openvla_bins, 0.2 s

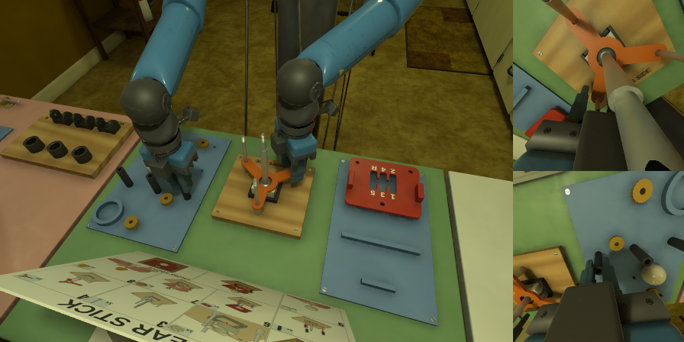R -166 29 637, 5 63 78, -96 -19 22, 17. L 80 -4 641, 5 63 77, -35 -72 60, 36. Base. Camera 558, -6 -63 -77

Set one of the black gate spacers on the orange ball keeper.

129 117 115 128 128 128 24 139 118 127 128 122 121 99 128 128 128
